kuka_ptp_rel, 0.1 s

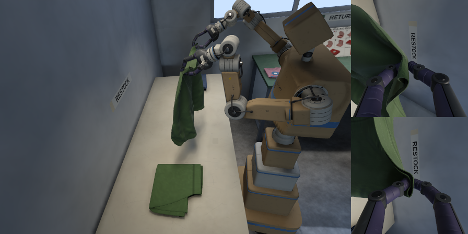R joints 127 30 -80 90 -74 -9 146, 558 -156 1401, 81 29 -50, 53 -3 85, 0, tips 0 -6 147, 0 9 147. L joints 76 -9 -11 99 7 -115 -172, 559 157 1401, 85 -15 -50, 51 4 86, 0, tips 0 4 147, 0 -12 148. Torso joints 587. Base. Camera 351 953 1790, 26 -73 -63, -96 -24 -11

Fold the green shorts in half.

R: GRIP(0.2)
L: GRIP(0.2)
